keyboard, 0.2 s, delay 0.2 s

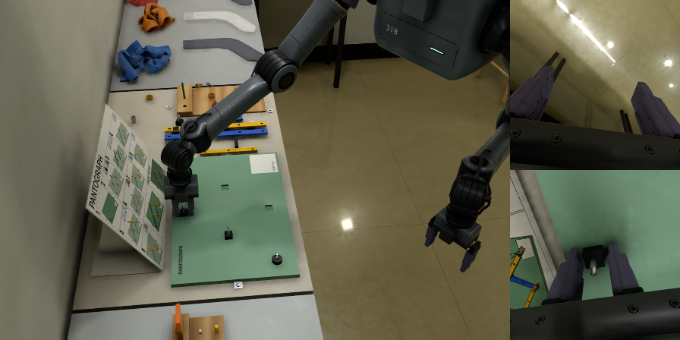R -212 1193 1132, 0 100 0, 100 0 9, 32. L 473 1092 888, 0 100 0, 65 0 -76, 94. Base. Camera 1220, 0 67 74, 100 0 0

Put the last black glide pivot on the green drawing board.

R> a2 r22 w20 e5
